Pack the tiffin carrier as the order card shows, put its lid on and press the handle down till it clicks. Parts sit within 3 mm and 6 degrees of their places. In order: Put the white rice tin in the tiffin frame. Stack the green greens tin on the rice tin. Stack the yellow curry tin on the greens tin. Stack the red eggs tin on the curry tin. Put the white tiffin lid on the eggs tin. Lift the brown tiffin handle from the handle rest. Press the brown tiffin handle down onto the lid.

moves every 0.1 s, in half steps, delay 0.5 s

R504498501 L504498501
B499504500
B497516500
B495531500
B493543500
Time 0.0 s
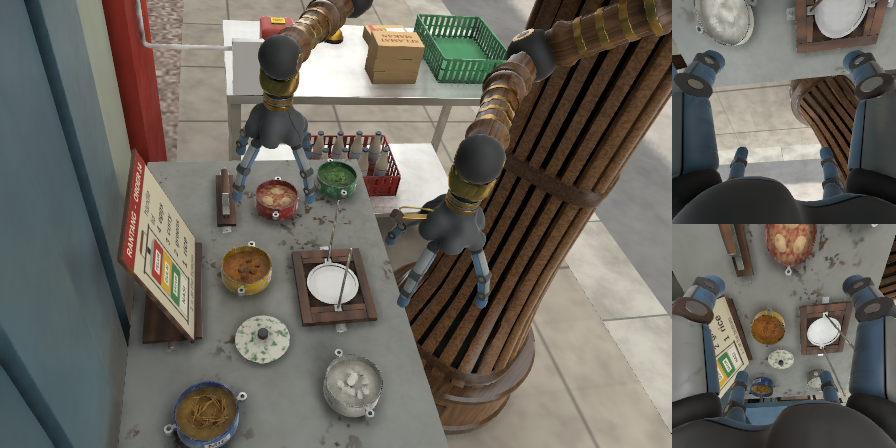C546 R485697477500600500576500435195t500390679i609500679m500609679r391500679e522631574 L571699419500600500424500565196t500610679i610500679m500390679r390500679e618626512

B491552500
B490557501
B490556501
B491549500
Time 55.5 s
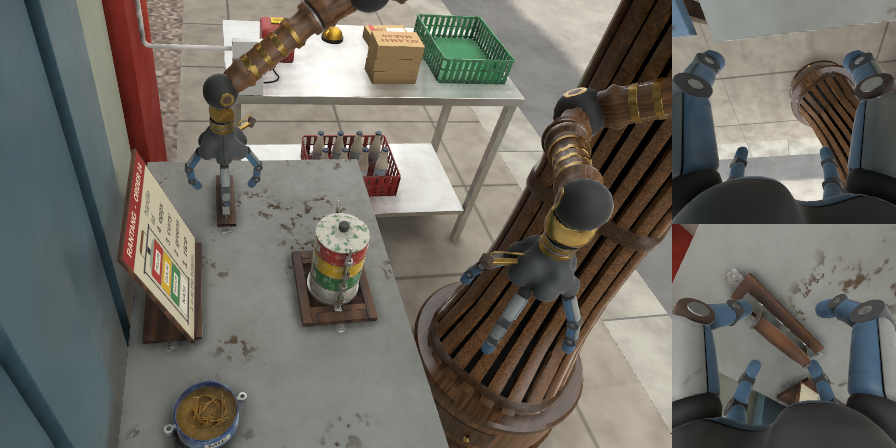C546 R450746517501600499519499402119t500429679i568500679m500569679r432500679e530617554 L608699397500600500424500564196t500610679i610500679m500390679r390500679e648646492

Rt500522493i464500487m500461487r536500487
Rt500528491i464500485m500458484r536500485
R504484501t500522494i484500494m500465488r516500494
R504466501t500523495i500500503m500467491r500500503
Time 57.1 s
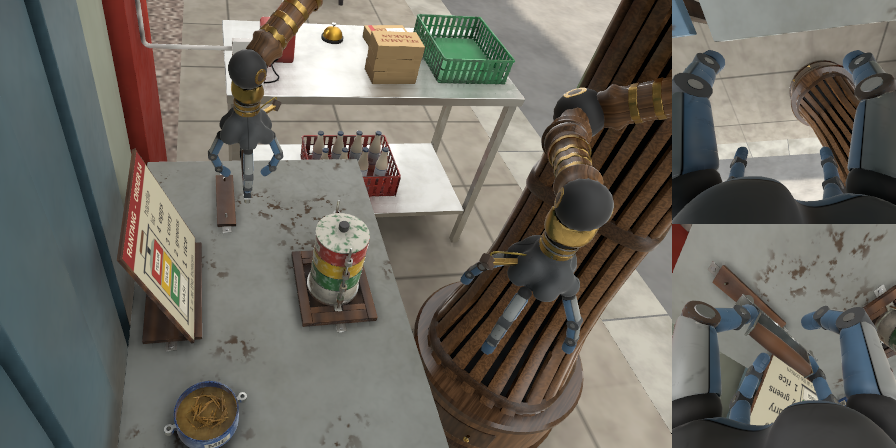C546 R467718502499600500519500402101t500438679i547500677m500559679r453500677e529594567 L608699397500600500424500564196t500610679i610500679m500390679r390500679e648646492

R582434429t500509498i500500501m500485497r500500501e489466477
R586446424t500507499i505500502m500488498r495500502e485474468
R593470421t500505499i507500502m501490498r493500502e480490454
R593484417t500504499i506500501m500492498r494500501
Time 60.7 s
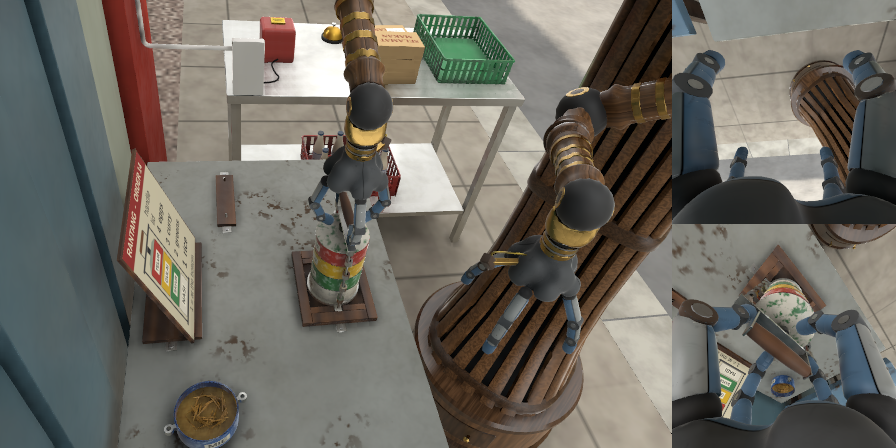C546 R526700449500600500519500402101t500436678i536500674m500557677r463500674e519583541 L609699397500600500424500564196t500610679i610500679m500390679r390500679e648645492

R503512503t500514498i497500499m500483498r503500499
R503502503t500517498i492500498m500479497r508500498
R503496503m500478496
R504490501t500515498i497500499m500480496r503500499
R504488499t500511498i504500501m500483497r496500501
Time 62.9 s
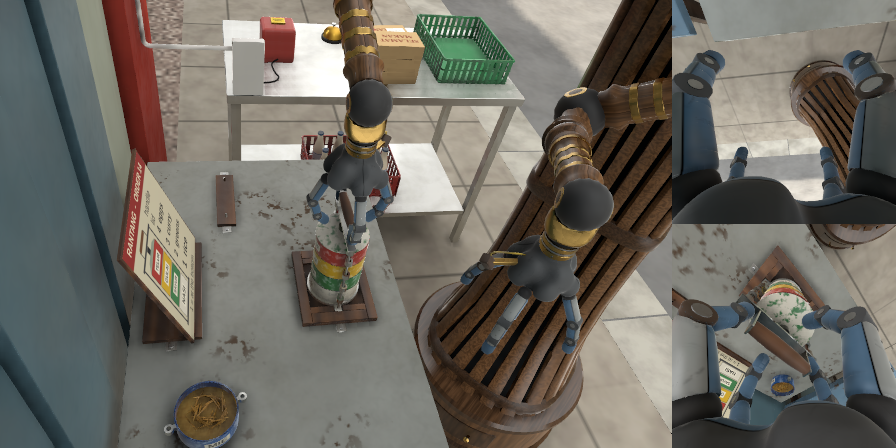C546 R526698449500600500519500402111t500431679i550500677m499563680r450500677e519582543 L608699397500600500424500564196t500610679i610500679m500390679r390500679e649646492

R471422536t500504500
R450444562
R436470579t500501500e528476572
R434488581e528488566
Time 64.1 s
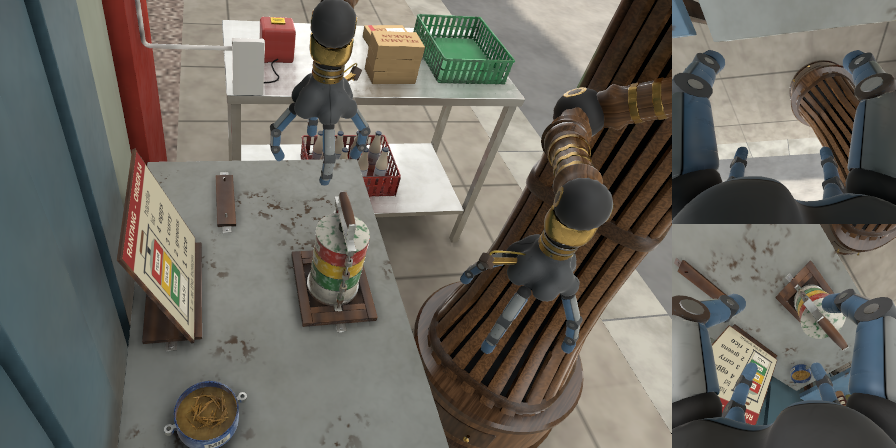C546 R507674472501600499519499402142t500419679i580500679m500581679r420500679e528564566 L608699397500600500424500564196t500610679i610500679m500390679r390500679e648646492

hold
hold
R504498501
hold
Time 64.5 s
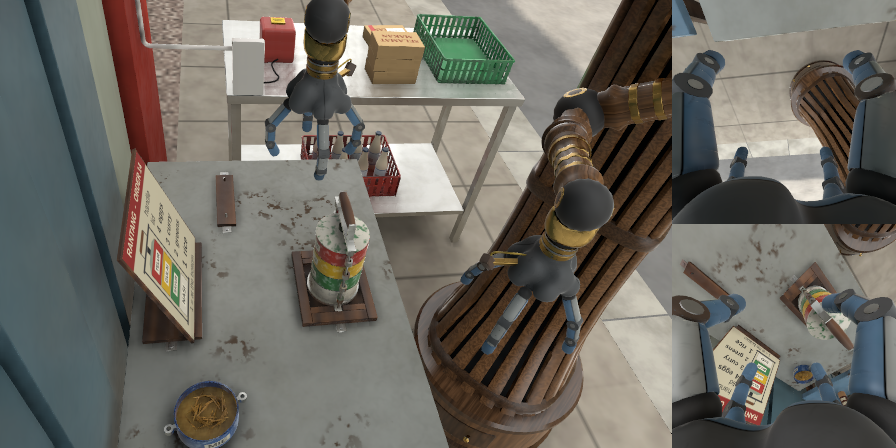C546 R505674474500600500519500402142t500419679i580500679m500581679r420500679e529564567 L608699397500600500424500564196t500610679i610500679m500390679r390500679e648646492

hold
hold
hold
hold
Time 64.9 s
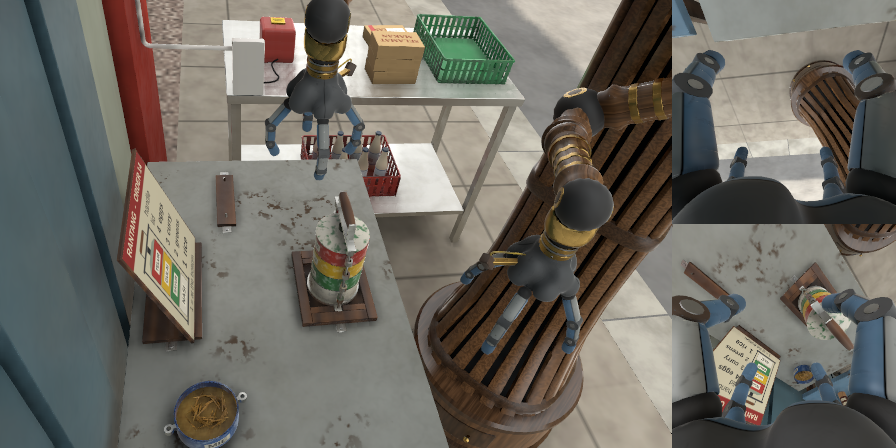C546 R505674474500600500519500402142t500419679i580500679m500581679r420500679e529563567 L608699397500600500424500564196t500610679i610500679m500390679r390500679e648646492

hold
hold
hold
hold
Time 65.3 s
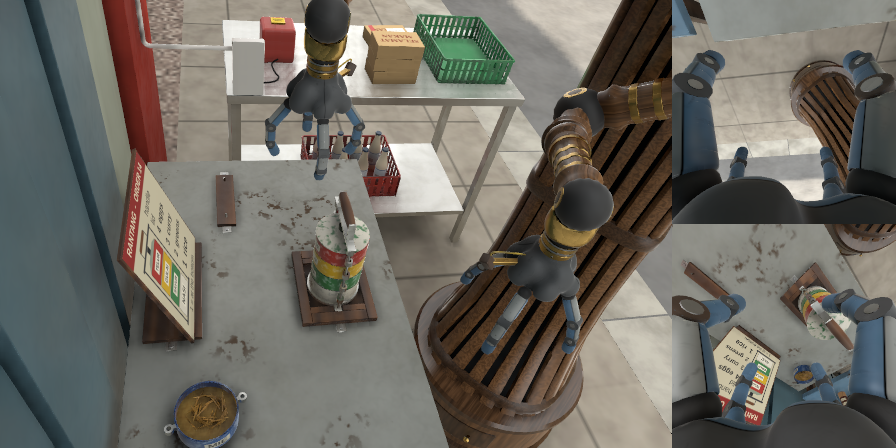C546 R505674474500600500519500402142t500419679i580500679m500581679r420500679e529563567 L608699397500600500424500564196t500610679i610500679m500390679r390500679e648646492

done
